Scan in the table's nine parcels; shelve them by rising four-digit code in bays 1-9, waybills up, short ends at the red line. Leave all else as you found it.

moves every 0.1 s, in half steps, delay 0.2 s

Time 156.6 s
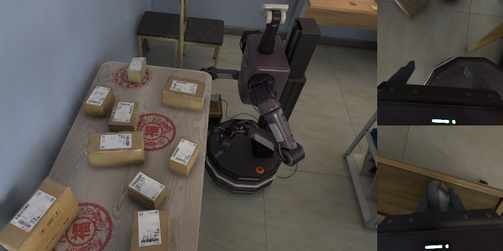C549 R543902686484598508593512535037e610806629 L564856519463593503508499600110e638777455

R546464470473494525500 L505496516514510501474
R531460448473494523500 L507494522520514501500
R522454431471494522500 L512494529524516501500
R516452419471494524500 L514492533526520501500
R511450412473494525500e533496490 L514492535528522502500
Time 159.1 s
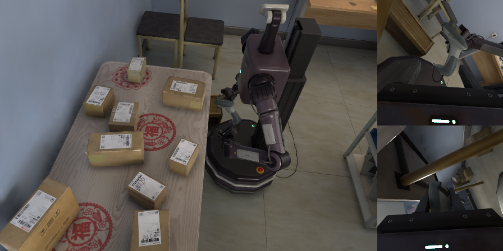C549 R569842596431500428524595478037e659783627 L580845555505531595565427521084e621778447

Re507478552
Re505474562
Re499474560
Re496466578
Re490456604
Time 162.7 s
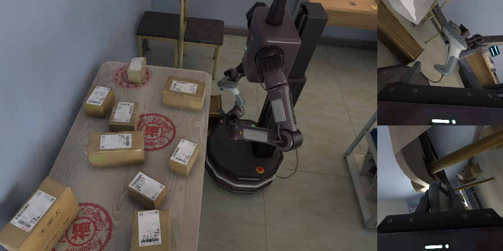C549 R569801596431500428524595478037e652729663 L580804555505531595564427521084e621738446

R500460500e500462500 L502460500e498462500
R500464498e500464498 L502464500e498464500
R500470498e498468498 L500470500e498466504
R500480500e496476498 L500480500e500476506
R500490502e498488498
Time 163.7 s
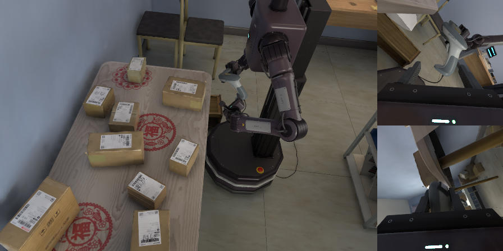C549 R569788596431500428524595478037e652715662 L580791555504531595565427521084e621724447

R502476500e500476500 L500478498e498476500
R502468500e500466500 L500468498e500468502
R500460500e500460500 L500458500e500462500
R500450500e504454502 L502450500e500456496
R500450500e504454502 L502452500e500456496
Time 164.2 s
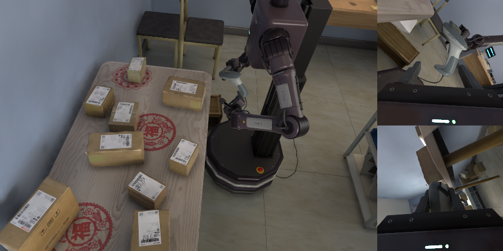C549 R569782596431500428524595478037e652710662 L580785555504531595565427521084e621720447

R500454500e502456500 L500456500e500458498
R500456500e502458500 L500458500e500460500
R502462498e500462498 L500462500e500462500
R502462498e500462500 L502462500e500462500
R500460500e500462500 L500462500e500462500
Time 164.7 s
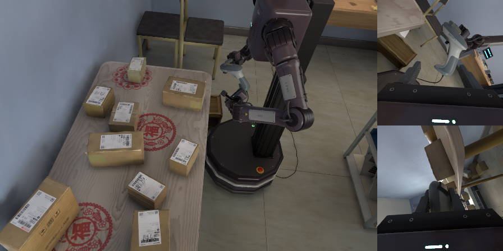C549 R569770596431500428524595478037e652698663 L580773555504531595565427521084e621708446

R500458500e502460500 L500460500e500460500
R500460500e500460498 L500460500e500460500
R500460500e500460500 L502460498e500460500
R500460498e500462500 L502462500e500462500
R502460498e502460500 L500460500e500462500
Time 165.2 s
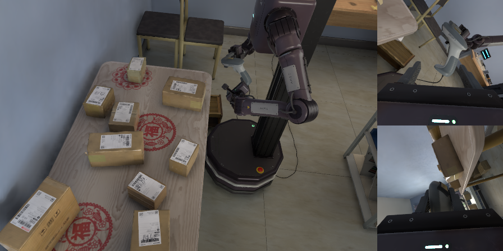C549 R569759596431500428524595478037e652687662 L580762555504531595565427521084e621697446

R502462500e500462498 L500462500e500462502
R500458500e500458500 L500458500e500460500
R500458500e500460500 L500460500e500460500
R500460500e502460498 L500460498e500460500
R500460500e502460498 L502460500e500460500
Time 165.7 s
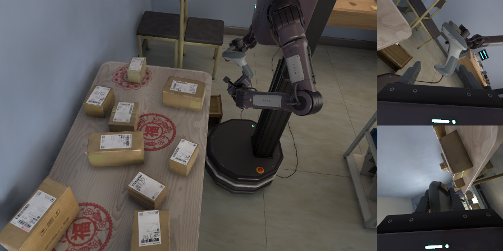C549 R569748596431500428524595478037e652676663 L580751555504531595565427521084e621686446

R500460500e500460500 L502460500e500460500
R500460500e500460500 L500462500e500462502
R500464498e498464498 L500466500e500464504
R500474498e496472498 L500474500e498470504
R502486500e498484498 L500484500e498482502
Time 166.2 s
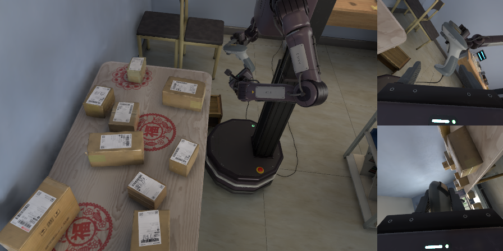C549 R569738596431500428524595478037e652665662 L580741555504531595565427521084e621675446

Re500494498 Le500494500
R500496500
hold
hold
hold
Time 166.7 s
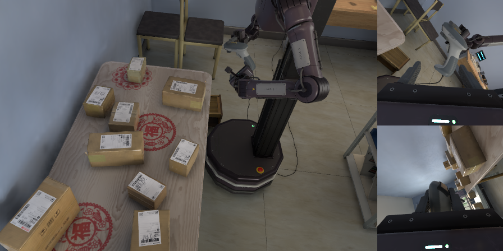C549 R569734596431500428523595478037e652661662 L580738555504531595565427521084e621671447

B503504499
L502500498 B508512497
B516522495
R496498492500500498500 B523532493
L492500492 B529541491
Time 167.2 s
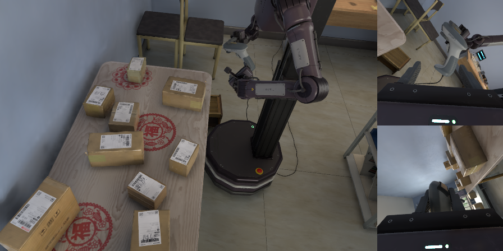C549 R567734594430500428523595477037e651661660 L579737553505532595565427521084e619671444

B533547489
B535549489
B536549489
B535548489
R500500502 B532545489
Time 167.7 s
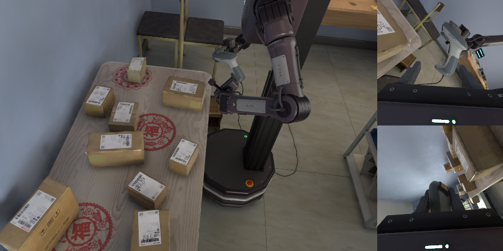C549 R550734571428500431523595477037e638661636 L559738529509531595565427518084e598670422

B527539491
B521531493
B515521495
B508510498
hold
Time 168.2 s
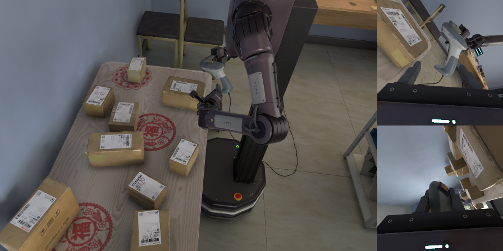C549 R534734552425501433522595476037e623661613 L542738510512531594566426516084e576671401

hold
hold
hold
hold
hold
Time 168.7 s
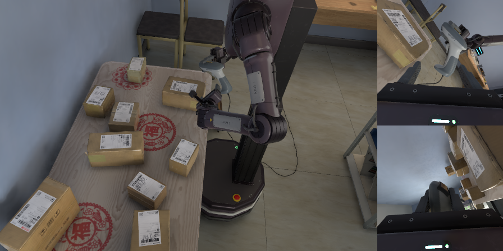C549 R534735552425500433522595476037e621661611 L542737510512532594566427516084e573671398

hold
hold
R502494496498500500500 L502494500502502500500
R501464474494500504500 L508466498512510500500
R499430450492498508500 L514436494524518499500
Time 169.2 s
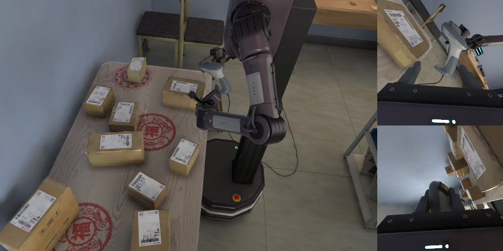C549 R533734552425500433522595476037e621661611 L541737510512531594566427516084e573671398

R499416440490498508500 L516424492530522499500
R500416438488498508500 L518422492530522497500
R501416440488498510500 L518422492530522497500
R501422446490498510500 L518428492528522499500
R501450468 L512456496518514500500
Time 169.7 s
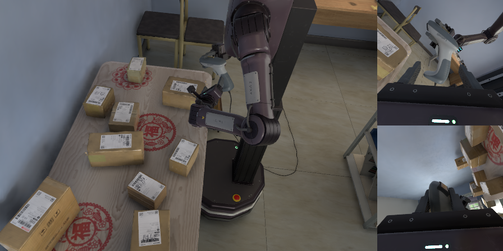C549 R533715537427489433515594469037e625657609 L545720508529509595565425487084e568669396

L504486500
R502498500498500500500
hold
hold
hold
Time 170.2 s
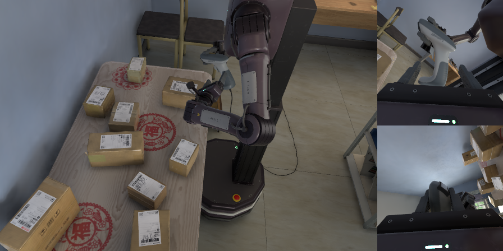C549 R533707532428484433512593466037e627655609 L547712507537499593563427474084e564669396

hold
L502498502
hold
hold
L500500500
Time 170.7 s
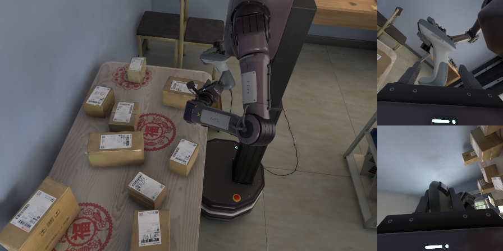C549 R533707532428484433512593466037e627655609 L547712507537499593563427474084e564669396

hold
E500493
E500473
E500448
E500433
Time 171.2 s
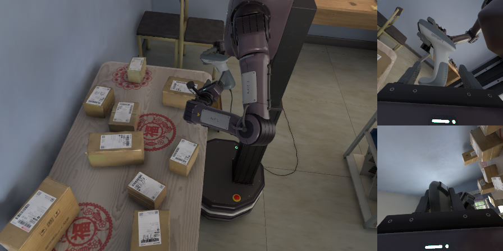C549 R533707532427484433512593466037e627655609 L547712507537499593563427474084e564669396

E500439
hold
hold
hold
hold
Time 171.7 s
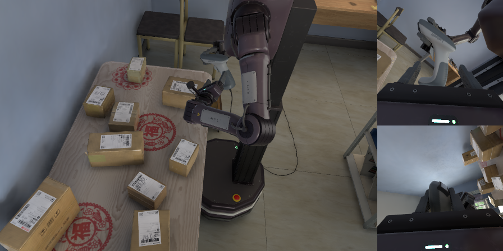C549 R533707532427484433512593466037e627655609 L547712507537499593563427474084e564669396

hold
hold
hold
hold
L511500526
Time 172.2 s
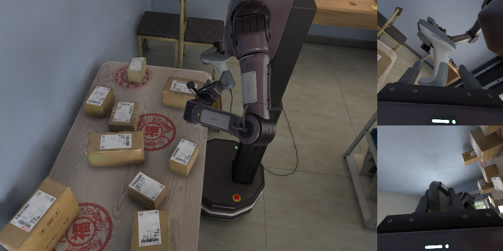C549 R533707532427484433512593466037e627655609 L547712507537499593563427474084e564669396

L521498551
L523498559
L523498559
L523498559
L521500553
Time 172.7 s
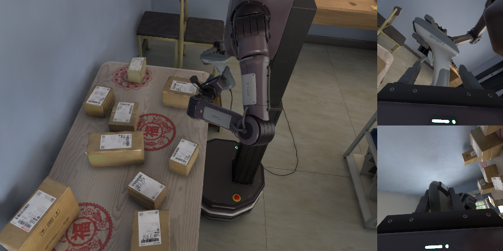C549 R533707532427484433512593466037e627655609 L551712518537499593563427474084e566674400

L513500532
hold
hold
L502500498502500500495
L502500498
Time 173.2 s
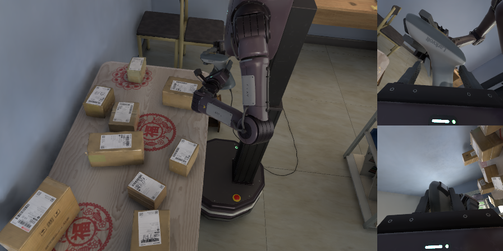C549 R533707532427484433512593465037e627655609 L555711527537499593563427474084e568680406

hold
hold
hold
L500498500500500500495
hold
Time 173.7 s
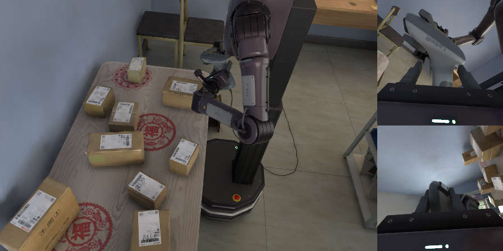C549 R533707532427484433512593466037e627655609 L555712527537498593563427473079e568680406

L500500500500500500495
hold
L502500500500500500495
hold
L500500498500500500495
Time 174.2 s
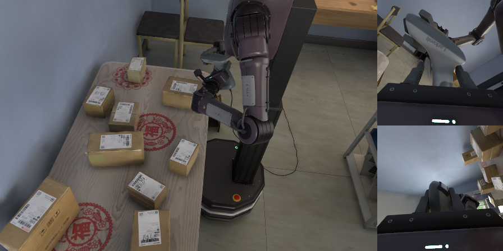C549 R533707532427484433512593466037e627655609 L555712527537498593563427473064e567680406

L500500498
L500498500500500500495
L502498500
L500500500500500500495
hold
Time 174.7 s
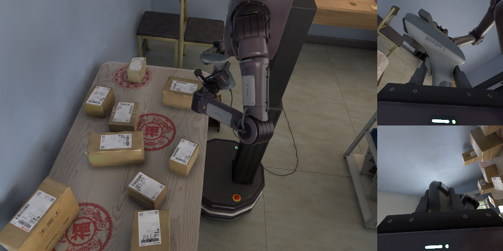C549 R533707532427484433512593465037e627655609 L555711527537498593563427473056e567680406

hold
hold
hold
R467500523502498498500 L465500525502498498515
R431500550506498494500 L431498552506498494500
R416500562508498492500 L416498562508498494500
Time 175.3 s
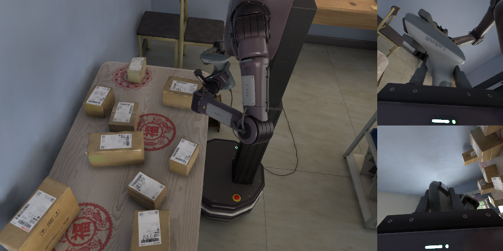C549 R533707532427484433512593466037e627655609 L555711527537498593563428473055e567680406

R417502560508498494500e471518523 L418498562508496494500
R417502560508500494500e467522523 L419498560508496494500
R421500558508500494500 L423498560506498494500
R421500556508500494500 L423496558506498494500
R421500556508498494500 L421498558508498494500
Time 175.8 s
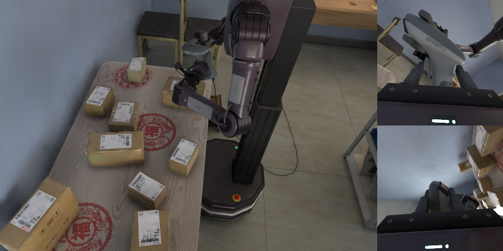C549 R509708549428494431518595473037e620660614 L531711544535488593559426469070e555692423

R421500556508498494500 L421498558508498494500
R421500556508500494500 L423498558508498494500
R421500558508500494500 L423498558508496494500
R423500556508498494500 L423498558506496496500
R423500554508498492500e431508530 L423498558506498496500
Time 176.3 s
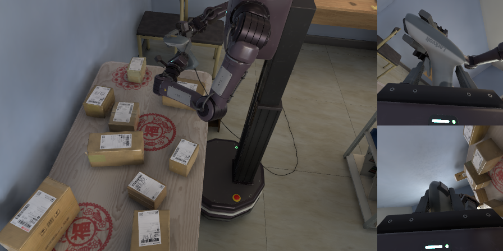C549 R487708565429503429524595481037e607667620 L509711561532479592555425464070e537696443

R427500552506500494500e433504526 L429496552506498494500
R457500533504500496500e458502515 L457498531504498496500
R488498508 L488500506
L504498494
R508494494 L506496494500498502495
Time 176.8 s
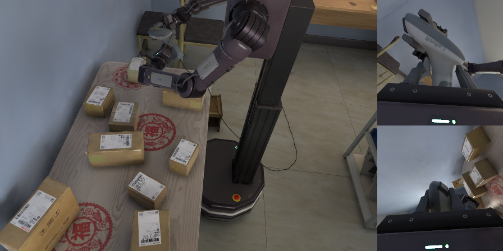C549 R469709578431511429529595486037e591669626 L492711574530473591552424460070e519688463

hold
hold
hold
hold
L504498496500500500495
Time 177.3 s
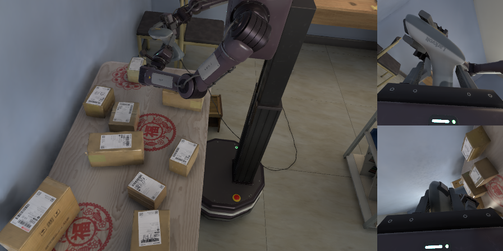C549 R470709577431511429529595486037e591669626 L492711574529473592553425461065e519688463

hold
L504498496500500500495
hold
L502498498500500500495
hold
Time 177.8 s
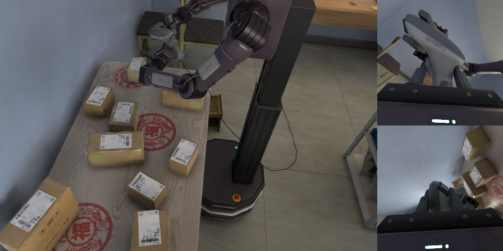C549 R470709577431511429529595486037e591669626 L493711574529473592553425461057e519688463

hold
hold
L502498496500500500495
hold
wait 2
L502498498
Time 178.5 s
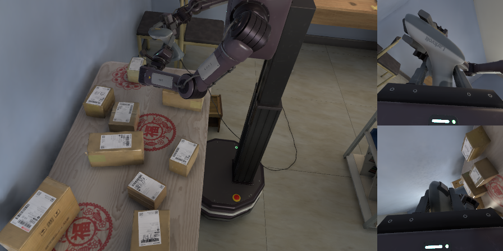C549 R470709577431511429529595486037e591669626 L492711574530473592553425461055e519688463

hold
R504496496 L504498496500500498500
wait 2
L502498498
hold
R491498474498494502500 L491498478498496500515
R472496431496486502500 L471498443496488502500
R458496401496482504500 L458498417496482502500
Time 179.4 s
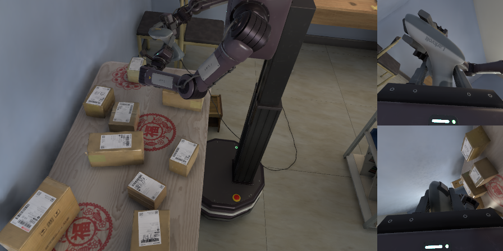C549 R470709577431511429529595486037e591669626 L493711574530473592553425461055e519689462

R453496391494480504500 L452498409496478500500
R455496393494478502500 L454498411496478500500
R455496399494478502500 L456498413494480502500
R455494399494480502500 L456500415494480502500
R457494397494480502500 L454498413496478502500
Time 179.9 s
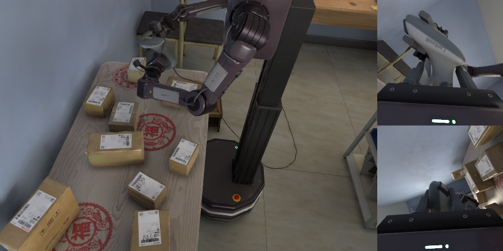C549 R459709553443506418529595487037e572680620 L481711553514478596560424474070e528693445

R457494395496480502500 L454498411496478502500
R457496395496480502500 L456500411494480502500
R457496397494480502500 L454500411494480504500
R459494399494480502500 L454498413496480504500
R468494423496484500500 L466498435498484502500
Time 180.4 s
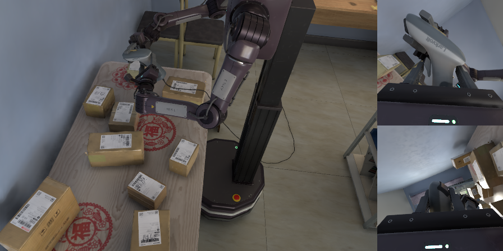C549 R446708525461499408528595487037e546685607 L468711530495484599565425491070e537692431

R487496464 L487498470
L500498496500498500500
hold
R504496506500500500500 L504498504500500500495
hold
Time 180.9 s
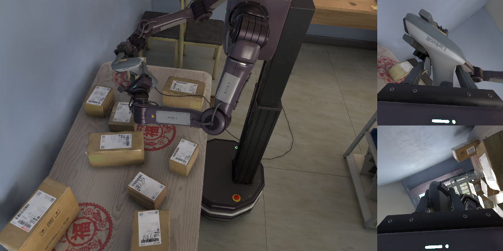C549 R439708508472496404529595488037e530683596 L460711515484486598567426500070e540691425

hold
L502498500500500500495
hold
L504496502500500502495
hold
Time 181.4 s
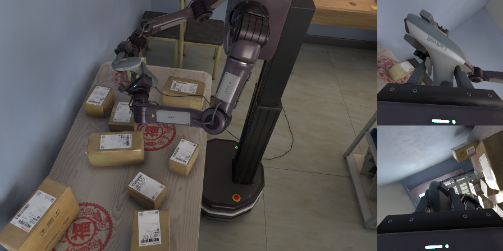C549 R439707509472497404529595488037e530683596 L460711516484486598567425500060e540691425

L502500500500500500495
hold
L500500500500500500495
hold
hold
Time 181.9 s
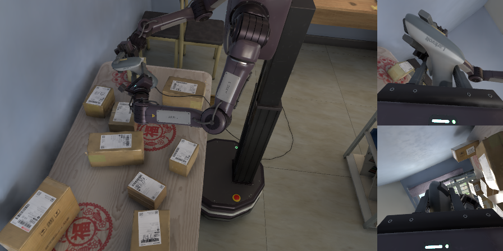C549 R439708509472497404529595488037e530683596 L461711516484486598567426500056e540691425

hold
hold
R542500487504500484500e530512515 L542490489504498484514
R581504476507500470500 L581482478507498470500
R601504471507498466500 L601478475509498466500
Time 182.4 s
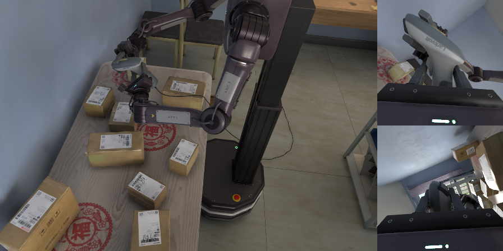C549 R439708509472497404529595488037e530683596 L461711516485485598567426500055e540691425

R595502474505498470500 L591478476509498468500
R556502485504498480500 L554488485506500480500
R514502496
hold
L498500502
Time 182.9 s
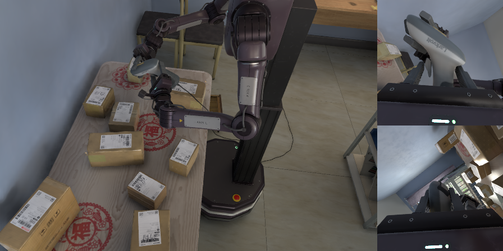C549 R461709503473511404552585495037e546689601 L482706510479484596546411496069e565691421

hold
hold
hold
L502500500500500500495
hold
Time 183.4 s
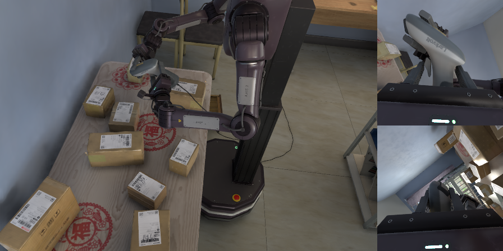C549 R459709503474511404553585495037e546689601 L481707510479484596546411495069e565691421

hold
hold
L504496502500500500495
hold
L502498500500500500495
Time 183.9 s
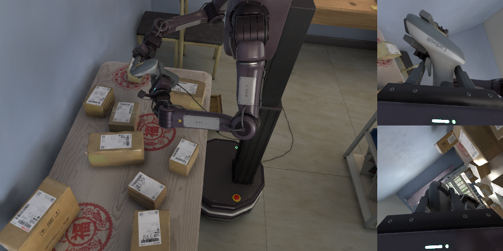C549 R460709503474511404553585495037e546688601 L481707510479484597546411495064e565691421

hold
L500500500500500500495
hold
L502500500500498498495
hold
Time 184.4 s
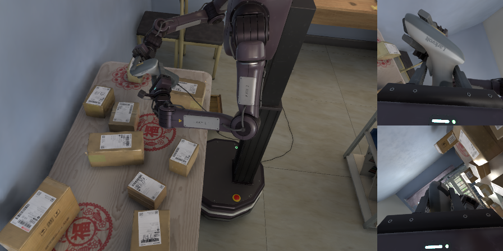C549 R460709503474511404553585495037e546688601 L481706510480484597546411495056e564691421

L502500500500500500500
hold
hold
hold
R527498465492494490500 L523496471494492490514
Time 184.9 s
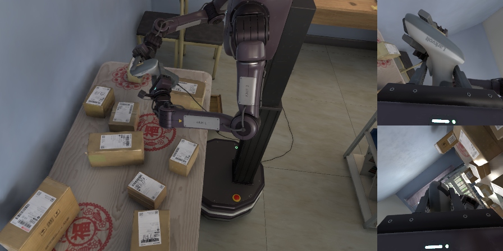C549 R460709503474511404553585495037e546689601 L481707510479483596546411495055e565691421

R552498431486486482500 L547492443486486482500
R566496414484484480500 L556490429484484480500
R566496414486484482500 L556490429486484482500
R562500418486484480500 L554492433488484482500
R560500420484482480500e489510454 L550492435486484480500
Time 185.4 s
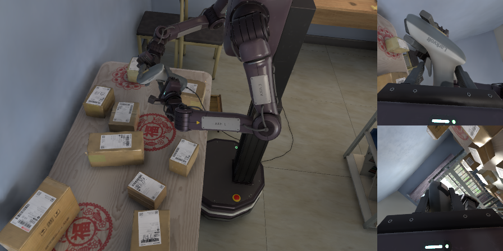C549 R470709488484504401563578493037e546691595 L490705498468497595535407508069e581685416

R560498420484482480500 L550492435486484480500
R562496420486484480500 L552492435486482482500
R566496420486484480500 L554492435486484482500e579444530
R568496420486484480500 L556490433486484482500e573464558
R566494420486484480500 L554492433486484482500e566480578
